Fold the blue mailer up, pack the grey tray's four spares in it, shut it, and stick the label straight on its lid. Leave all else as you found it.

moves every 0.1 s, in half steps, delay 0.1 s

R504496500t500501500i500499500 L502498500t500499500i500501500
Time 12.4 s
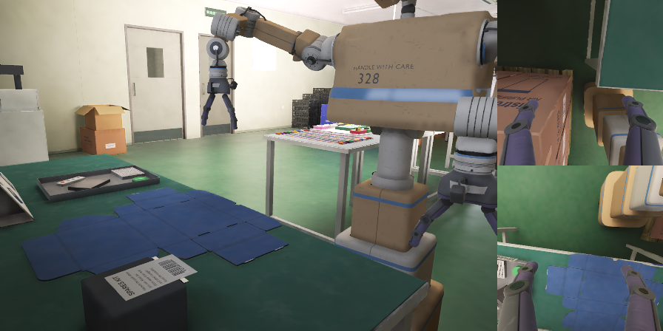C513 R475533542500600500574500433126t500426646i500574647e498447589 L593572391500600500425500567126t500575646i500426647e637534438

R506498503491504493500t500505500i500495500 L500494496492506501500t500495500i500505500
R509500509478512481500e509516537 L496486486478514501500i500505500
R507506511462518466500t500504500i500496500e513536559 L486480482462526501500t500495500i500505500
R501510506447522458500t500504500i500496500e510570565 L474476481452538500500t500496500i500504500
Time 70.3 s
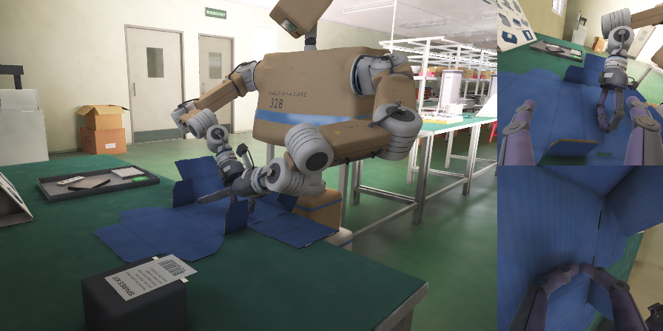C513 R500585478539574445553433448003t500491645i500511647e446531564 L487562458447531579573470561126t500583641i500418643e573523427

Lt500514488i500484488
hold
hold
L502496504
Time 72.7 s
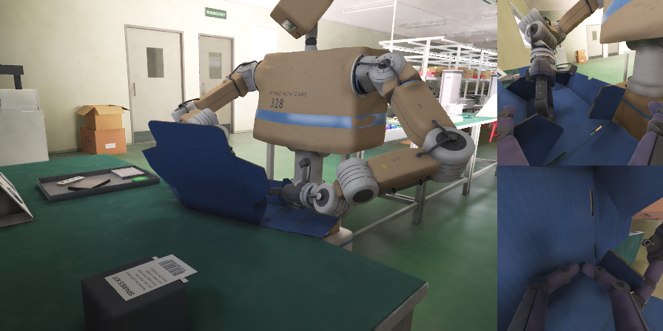C513 R501585478540574446553433448003t500491645i500511647e446531564 L520571482454513588589514544126t500601627i500400630e603536431

Rt500482506 L481534526503456506500i500498499
L486522518511460493500
L497518504i500502502
Li500504503
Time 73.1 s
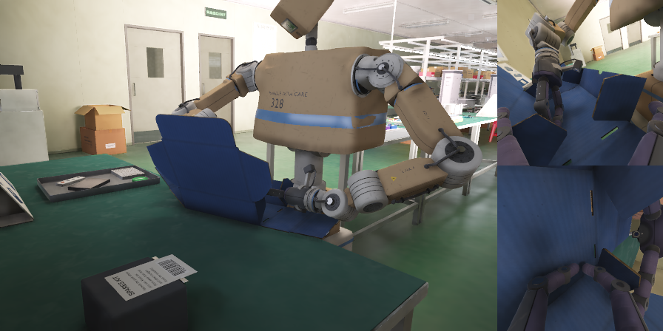C513 R501585478540574445553433448003t500491645i500511647e446531564 L516574486436510576575529559126t500601627i500395626e612542438

hold
Li500504503
L506518501i500503502
L513518510513496488500
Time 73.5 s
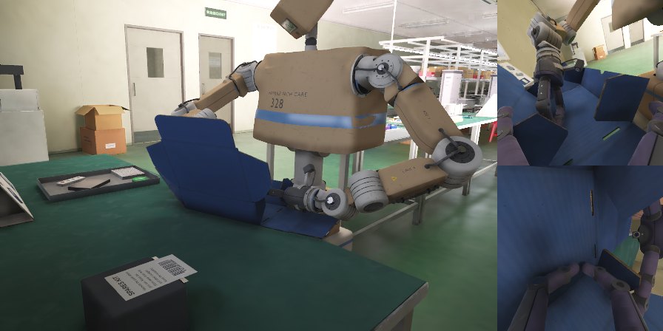C513 R501585478540574446553433448003t500491645i500511647e446531564 L516574485436510576575528560126t500601627i500398629e613542438

L519518522513494490500i500501501
L524516529513494490500e524506515
L519514528511494493500e520506514
L512510519
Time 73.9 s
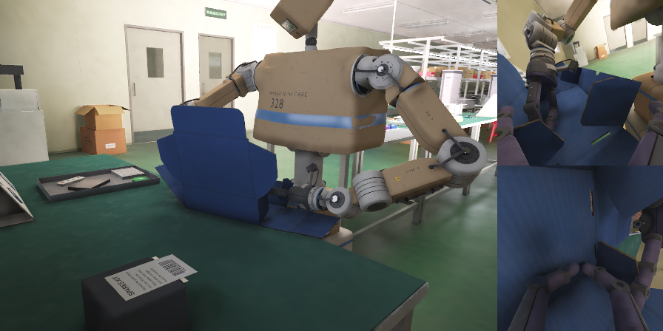C513 R501585478540574446553433448003t500491645i500511647e446531564 L519575490434511574574527562126t500601627i500398629e616542440

hold
Li500501500
Li500500501
L500506502506498497500i500499500
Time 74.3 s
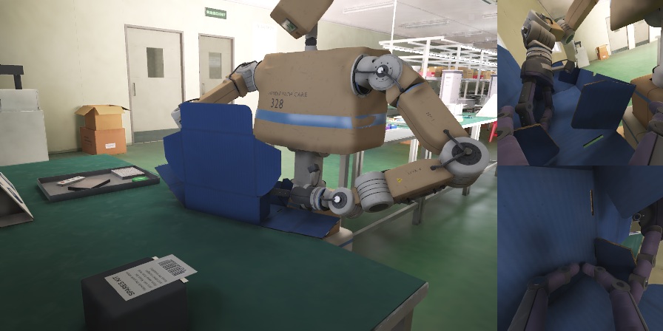C513 R500585478540574446553433448003t500491645i500511647e446531564 L519576491433510574573526563126t500601627i500400630e618543441

L494508503506486497500i500499499
L487508506504474498500
L483508508504466498500
L481508506504466498500
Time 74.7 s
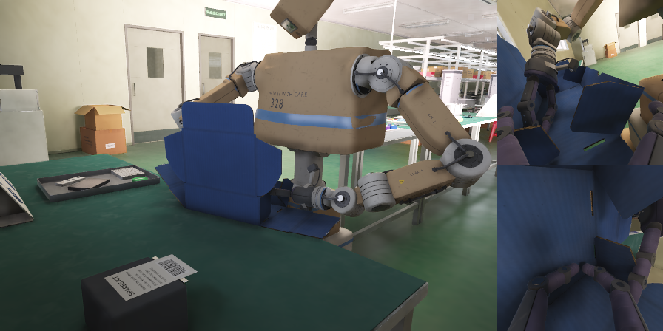C513 R500585478540574446553433448003t500491645i500511647e446531564 L518576492425510565565526571126t500601627i500398629e621544443

R492510497 L479508496506476497500
R485510492 L480506488
R480510486 L482506482i500498499
R480512488 L482506484i500498498
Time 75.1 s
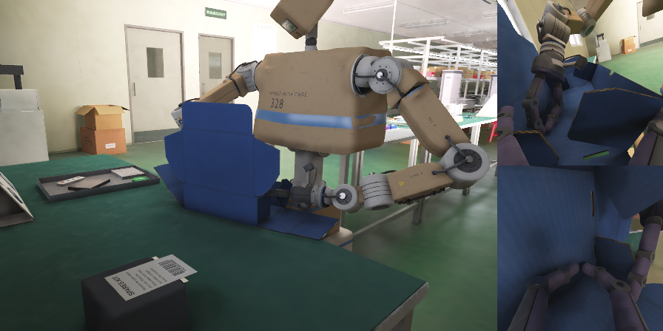C513 R499585476540574445553433448003t500491645i500511647e446530563 L513576491417509555555526579126t500601627i500399629e624547449

R487512495 L489506489
hold
hold
hold
L500504496t500488510i500513508
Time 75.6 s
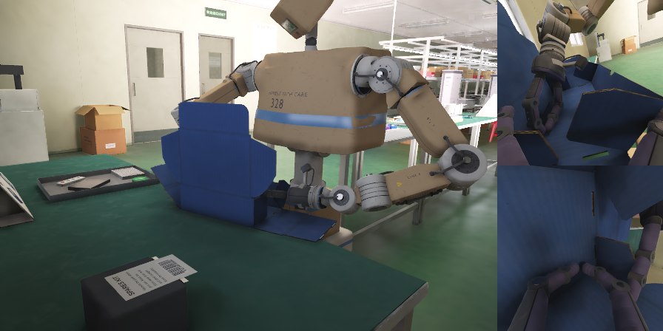C513 R497585475540574445553433448003t500491645i500511647e446530562 L512576489417509555555526579126t500601627i500399630e622547448

L501504494506500497500
L501504494508502497500t500501498i500513508
L501504494507502495500i500511507
Rt500483505 L501504494507500495500i500512508
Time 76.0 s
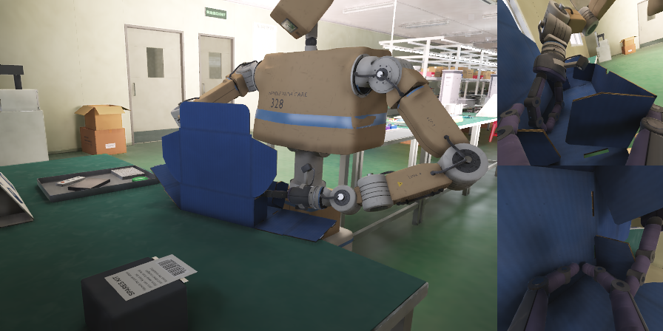C513 R497585475540574445553433448003t500491645i500511647e446529562 L512576488417509555556525579126t500593634i500411637e623547447

R497508506 L501504494507500495500t500503498i500511507
R495496513502496502500 L503504496510500497500t500495504i500506502
R491482525502490504500 L503504496509502495500t500492507i500507503
R478466551503478508500e468458516 L502506496t500492506i500506502
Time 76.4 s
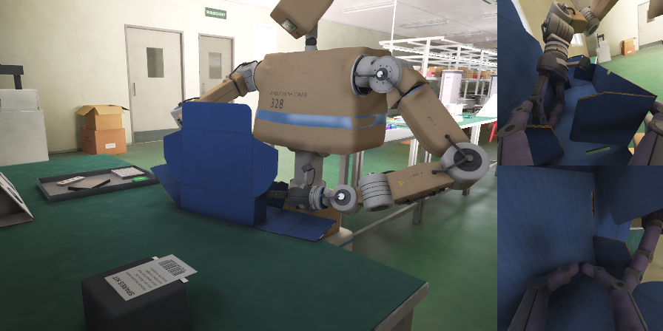C513 R497585475540574446554433448004t500489646i500510647e446529563 L512576487417509555556523580126t500599628i500420643e623546447

R462456573503468510500t500491502 L501506494507500495500t500494504i500506502
R447446579503468508500t500502500 L503506494509500495500t500488508i500514506
R440442574500476502500t500512497 L503506494t500488508i500514506
R430434567498486496500t500513496 L503506494509502495500t500493505i500508504
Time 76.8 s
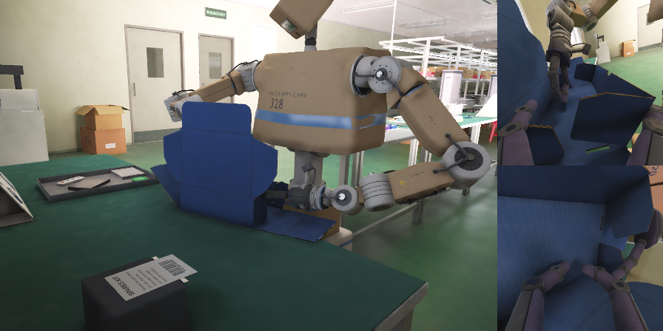C513 R490577487544577454565437458017t500476650i500510647e438520569 L512575486418509556557521580126t500589635i500427645e623545446

R419428562495494493500 L503508496t500496503i500506503
R414426559493498491500 L504510500507500495500t500497502i500505502
R414428559493498491500t500502500 Lt500496503i500507502
R414436559490498487500t500501500 Lt500495503i500509501
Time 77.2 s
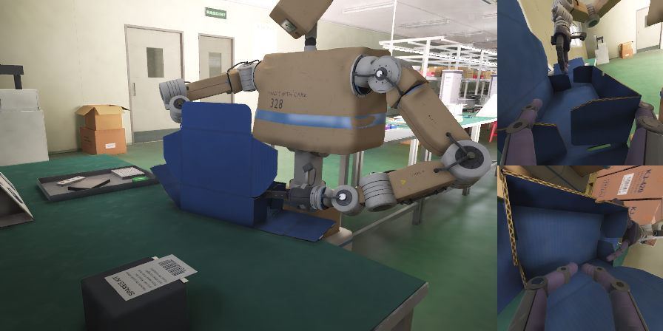C513 R474563500550573454565433464005t500488646i500510647e431512585 L513575485418509557557519579126t500581641i500431648e623545445

R408446559488498483500 Lt500492504i500512500
R401466562483498480500 Lt500492504i500511500
R399482563481498476500 Lt500492504i500510501
R395492565479500474500 Lt500492504i500510501
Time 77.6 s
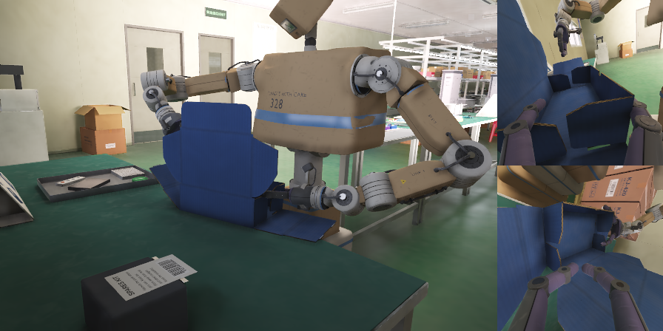C513 R455552511558563448558424471004t500489646i500510647e429507601 L513575485418509557558519579120t500575645i500438648e623545445

R404496560481500474500 Lt500493503i500510501
R438496538486500484500 Lt500497501i500507500
R479496511 Li500504500
Lt500501499i500502500
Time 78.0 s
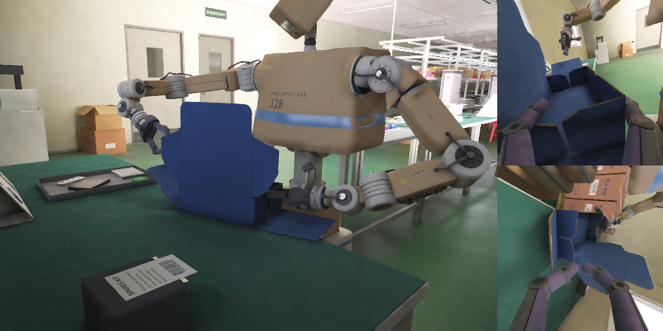C513 R436551523567545441544412482004t500489646i500510647e429504602 L513575485418509557558519579110t500569648i500442647e623545445

R506498499 Lt500499499i500503500
hold
L504510500
Lt500498500
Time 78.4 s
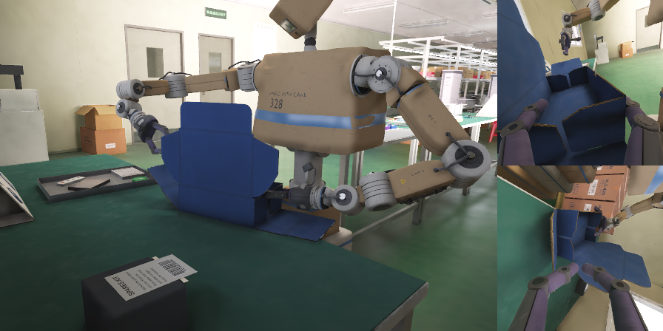C513 R436551523567545441544412483004t500489646i500510647e429504602 L513575485418509557557519580111t500569646i500442646e623545445

hold
R504496500
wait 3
R479534511500500504500t500488500i500512500
R454570520499500506500t500479500i500520500
R440586521499502508500t500482500e500502432
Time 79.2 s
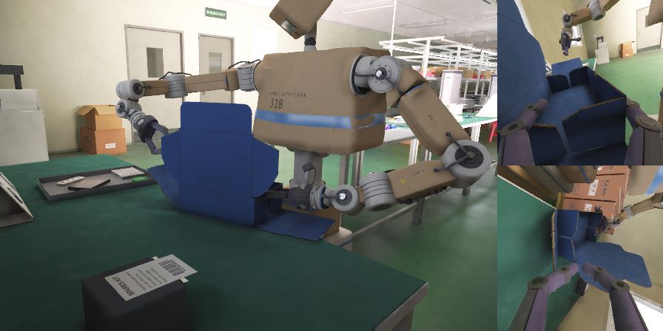C513 R434553523567546441545412482008t500487646i500512647e429504600 L513575485418509557557519580110t500568646i500441646e623545445

R440584521499502510500e504512431
R461574515501500510500i500505500
R488560501501500510500
R528544481500500504500
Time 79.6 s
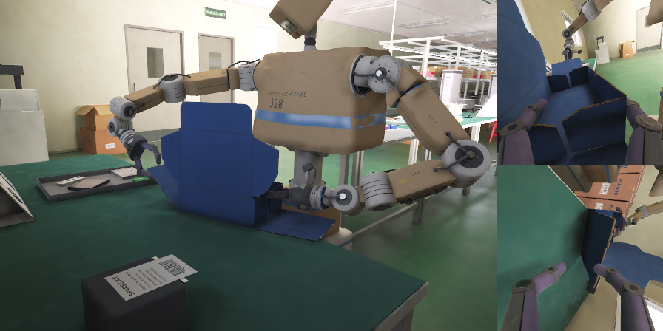C513 R423570527564549441550415483043t500469646i500529647e430506587 L513575485418509557557519580110t500568646i500442646e623545445

R556524465
R570490459500498496500
R572458461501496492500
R574440461501496490500
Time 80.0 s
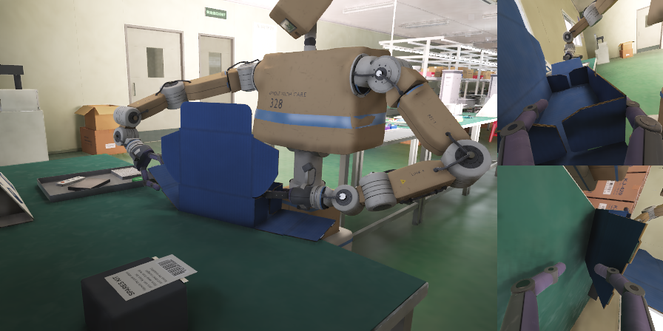C513 R432576522564549441550415483044t500469646i500530647e431512590 L513575485418509557557519580110t500568646i500441646e623545445

R576438459501494488500
R577448456501494488500
R583466454501494488500
R584482458503496492500i500501500
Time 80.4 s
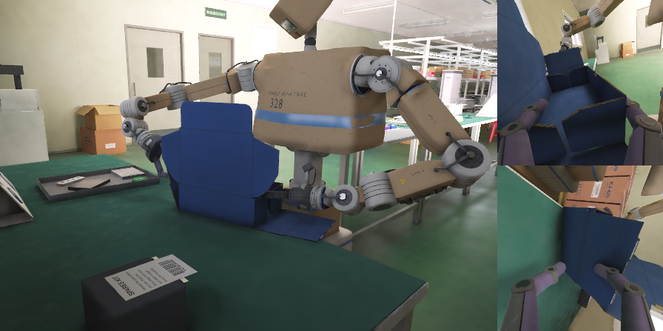C513 R446565513570545444544412484044t500469646i500530647e431514594 L513575485418509557557519580110t500568646i500441646e623545445

R576496463506496497500
R561510472511498507500
R544522483514500518500i500504501
R529526490517500528500
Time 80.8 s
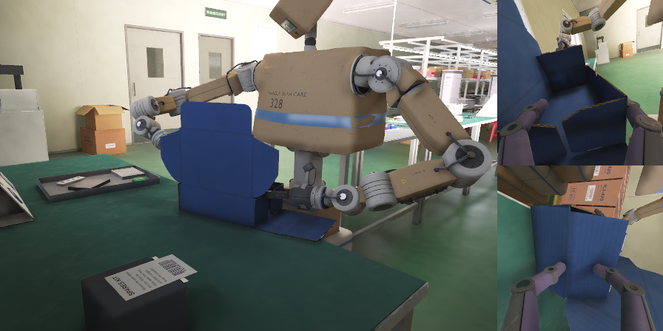C513 R461564506572546448543412481042t500469646i500528646e433520592 L513575485418509557557519580111t500568646i500441646e623544445

R518528498518502532500
R512528501518502534500t500496501
R506526503518502532500i500497500
R502516504513502523500t500502500i500495499
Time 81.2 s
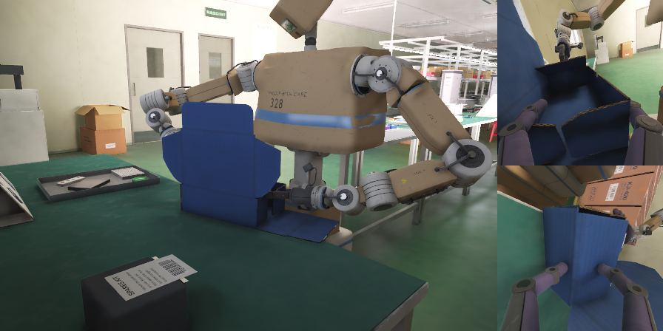C513 R464569505559566454560425471048t500471645i500536647e432518590 L513575485418509557558519579112t500569646i500441646e623544445

Rt500507499i500489498
Rt500507499
hold
hold
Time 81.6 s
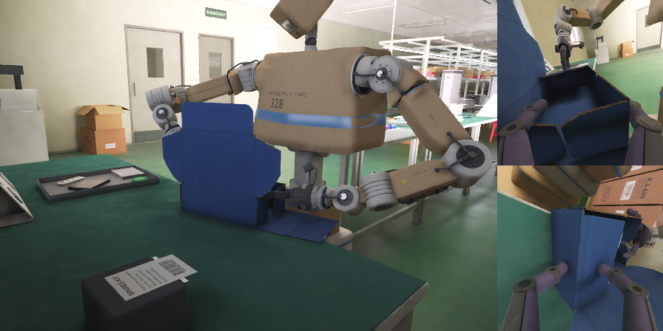C513 R465571505552573457566433466044t500473646i500534646e432517589 L513575485418509557557519579112t500569646i500441646e623544445

hold
R506510503506502513500
R511518505511504527500
R515522506514504533500t500504499i500491499
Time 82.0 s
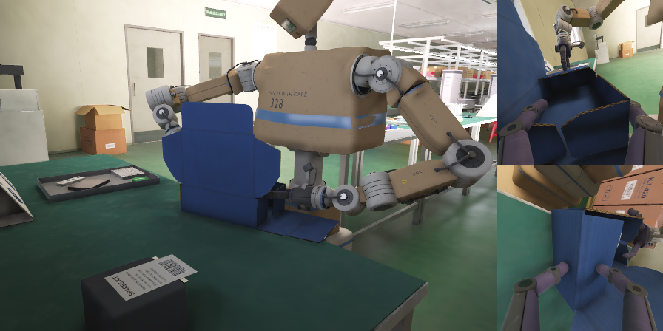C513 R465572505550575457568435465042t500474645i500533646e432517588 L513575485418509557558519579112t500569646i500441646e623544445

R519524506516504534500
R518526502516504534500e504482449
R516528500518504532500t500499501e506472437
R514528498520502530500e511466426
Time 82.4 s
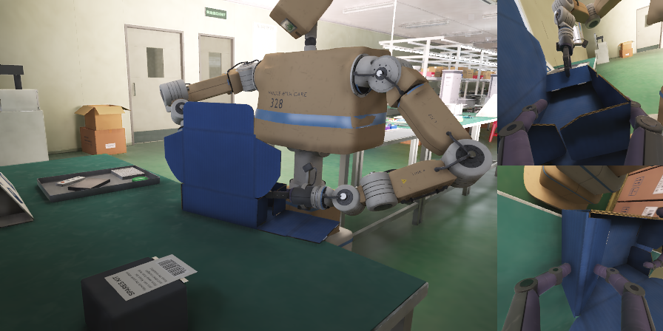C513 R466575505529588463579456457031t500479643i500527645e432514581 L513575485418509557558519579112t500569646i500440646e623544445

R514530498522502530500t500500501e518464417
R512526499520502532500e526462414
R510524499520502532500t500504500i500498500e534464413
R508522499520504530500t500505500i500497500e542462412
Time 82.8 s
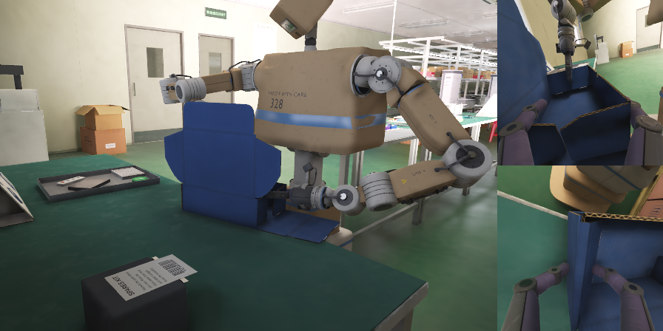C513 R467579505508597475585480451032t500477644i500525645e435506566 L513575485418509557558519579112t500569646i500440646e623544445

R508524497520504530500t500506499i500496500e552466411
R508522497520502530500t500507498i500495499e562468412
R506520497517502528500e567474419
R504514500512502519500t500508499i500498500
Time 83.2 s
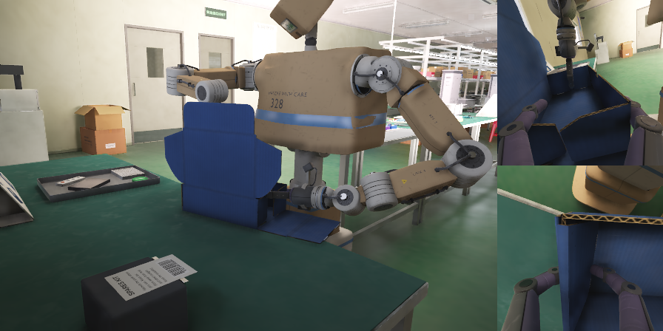C513 R468583505486598488586506448028t500477644i500522644e445498549 L513575484418509557558519579112t500569646i500440646e623544445

Rt500506500i500501502
Ri500503502
Rt500504500i500505502
Rt500503500i500505501
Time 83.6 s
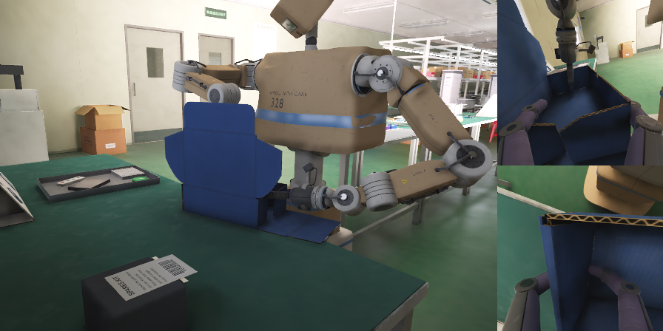C513 R468584504478597493584516448027t500477645i500521645e451496543 L513575484418509557557519580112t500569646i500440646e623544445

Ri500504501
Rt500513496i500492498
R497504504t500520493i500480494e502494498
R495502507i500480493e500488500
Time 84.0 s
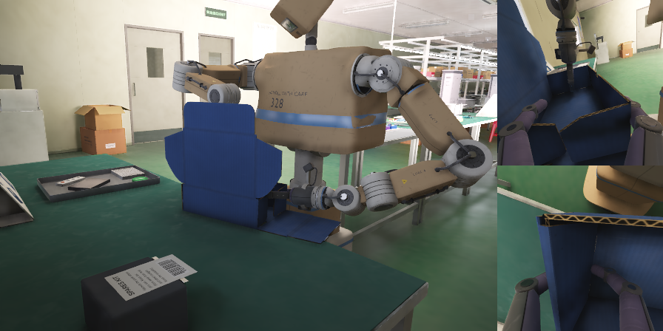C513 R468584504478597493584516448030t500477645i500524645e451496543 L513575484418509557557519579112t500569646i500440646e623544445

R497500506t500521492i500481493e500486500
R497500504t500519493i500486495e500486500
R497500504t500519492i500488496e500488498
R497498504t500518492i500487495e498488502
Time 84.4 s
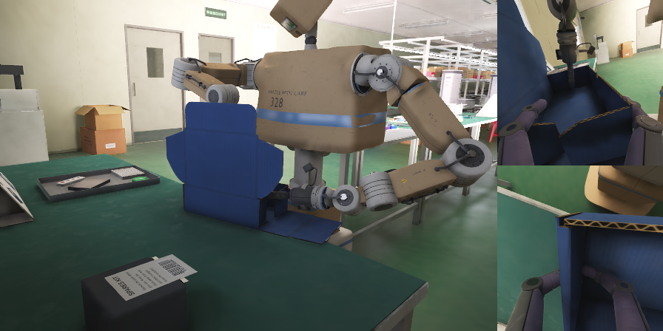C513 R467585505478597494584516448004t500488642i500509641e450493543 L513575484418509557557519579112t500569646i500440646e623544445

R497498504t500518492i500483494e500488498
R495500505t500519491i500481492e500486500
R493500505t500519491i500478490e504486500
R493500507t500520489i500476488e498492502
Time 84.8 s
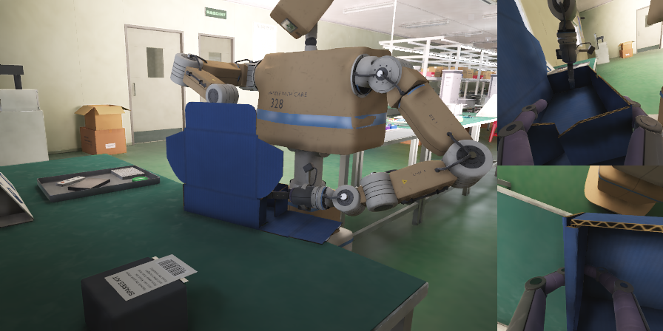C513 R466584506478597493584515448003t500491643i500511643e450490543 L513575484418509557557519580112t500569646i500440646e623544445

Rt500520489i500474487
hold
Rt500521487i500472485
hold
R500500514500508502500t500523486i500470483e507496495 L496510500507508495500
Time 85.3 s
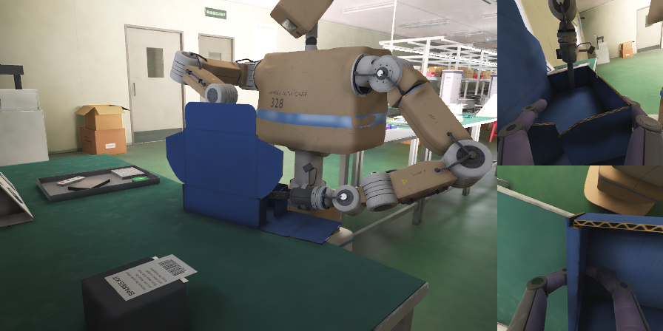C513 R466584506478597493584515448003t500492643i500512643e450489544 L513575484418509557557519580112t500569646i500440646e623544445

R503500526500518502500e509486493 L492510497507518495500
R508500535502526500500e511478493 L487510492507526495500
R511500537502528500500e511476493 L485510490507528495500
R512500537502528500500e511486493 L485510492505528495500
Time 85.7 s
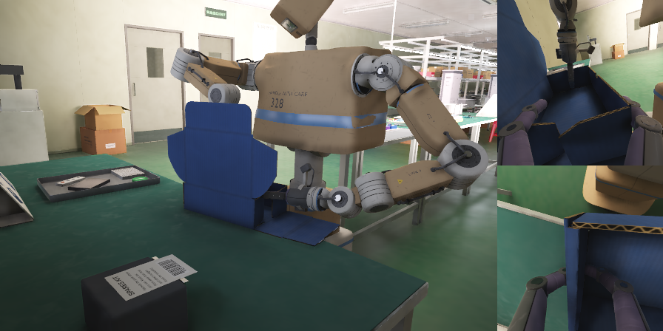C513 R467584510477597495578515440003t500492643i500512643e451486543 L512575484424509565565519573112t500569646i500440646e617544442

R514500537502526500500e505498495 L487510493505526493500
R509500527502520500500 L489510495507520493500
hold
R499500506
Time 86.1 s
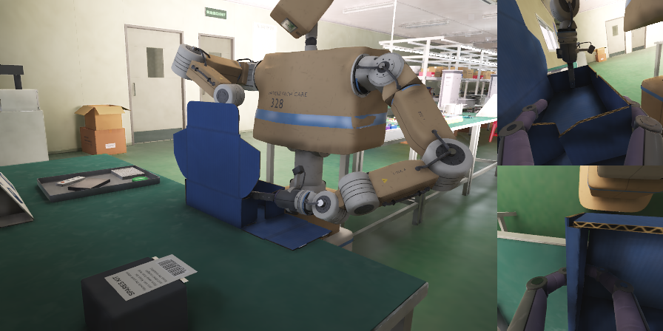C513 R470584516477597499567515427003t500492643i500512643e452485542 L509575482436510577577519561111t500569646i500440646e606543437

R498500504500500502500
hold
hold
R498500504493500495500 L505496507
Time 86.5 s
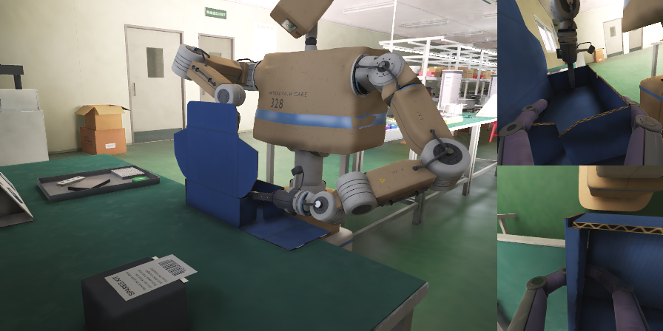C513 R470584516477597499566515427003t500492643i500512643e452485542 L509575482437510577577519560111t500569646i500440646e605543437

R498500504487500490500t500520489i500475488 L511478511t500495501i500510501
R498500504482500488500t500517490i500479490 L522450512514500486500t500489502i500519501
R500500504482498488500t500515492i500481492 L525428507518498480500t500482502i500527499
R500502504482498488500t500514493i500482493 L513432507501498492500t500482501i500525498
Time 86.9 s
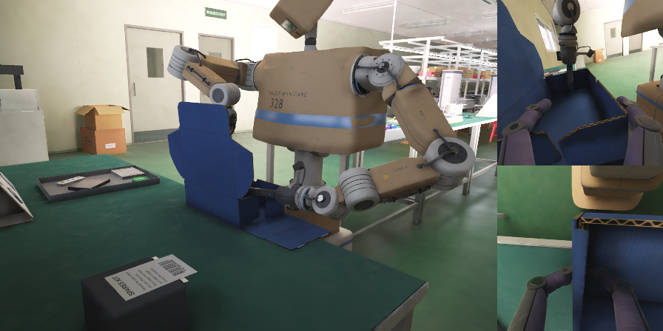C513 R470584516482598492567506426003t500492643i500512644e447485547 L511570483438510578578514561097t500563647i500450647e609542436

R498502502482498488500t500513494i500484494 L491448507475498511500t500497498i500503500
R498502502482498488500t500512494 L467460508455500526500t500498498i500503501
R498502502482498488500t500511494i500484493 L455466507444500533500t500496498
R498502502482498488500t500510495i500484493 L451472508444502535500t500489499
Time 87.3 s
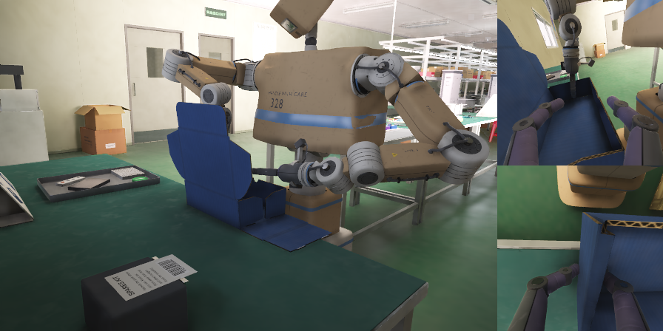C513 R470584516491597479568491427003t500493643i500513645e440487556 L510559484436518575576524560068t500551647i500466647e611537434

R498502504 L468482506461502525500t500488500
Lt500488500
Rt500508496 L502498502t500498500i500504499
R502498502500500500500 L502498502500500500500t500493499i500513497
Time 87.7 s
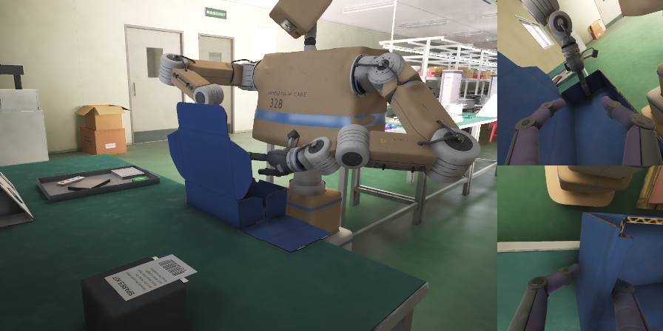C513 R470585516497596472567481429003t500494642i500514645e436489563 L503556485433526569570552548052t500538646i500469647e606536432

Lt500488497i500521494
Lt500485496i500520493
Lt500487497i500513496
Lt500490498i500505499
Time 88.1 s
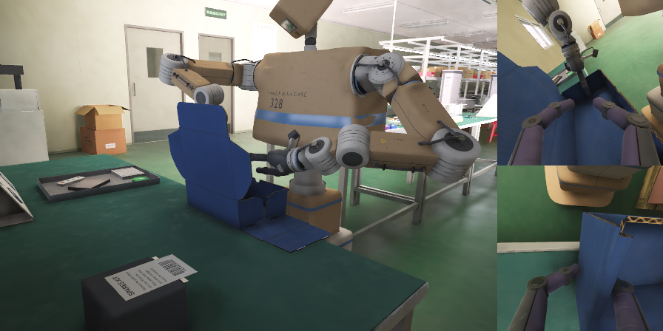C513 R471584516497596472567481428003t500494642i500514645e436489563 L503556485433526569570552548022t500526644i500487642e606536432

Lt500505503i500482506
Lt500512503i500477506
R498498502498500500500 L496496502494500503500t500512503
R495500505494500499500 L486492504485500510500
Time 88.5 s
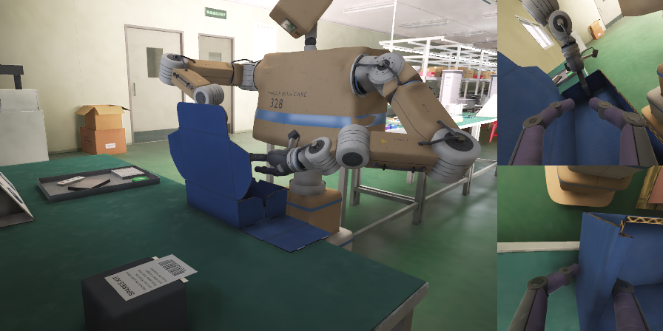C513 R471584516497596472567481428003t500494642i500514645e436489563 L503556485433526569570552548029t500525645i500479645e606536432

R495502505494500497500 L473488507470500520500
R497502504 L460484515453502530500
L447486525444506537500
L434490536442514539500
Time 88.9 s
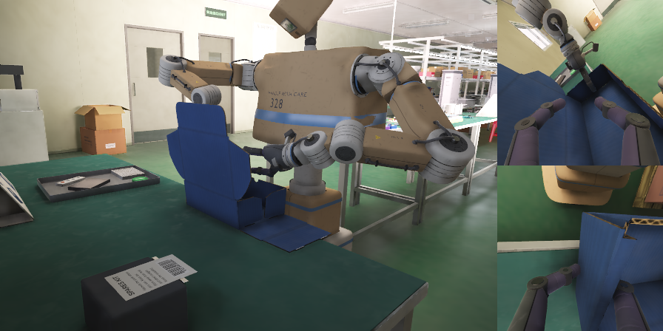C513 R470585516498595469567478429003t500494642i500514645e434491567 L498554486430531564563569536044t500531646i500470646e602537431

L425498547444520539500
Rt500507497 L422502556444522539500
L425506561445524541500
L427506561445524541500
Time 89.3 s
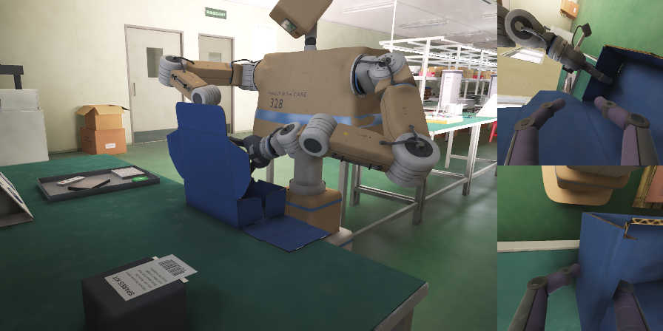C513 R470585516498595469567478429003t500494642i500514645e434491567 L483554494428535560542591497045t500531646i500469646e585540434

L425508561453518532500
L417512564474510517500
L430518557491502505500
L462524533
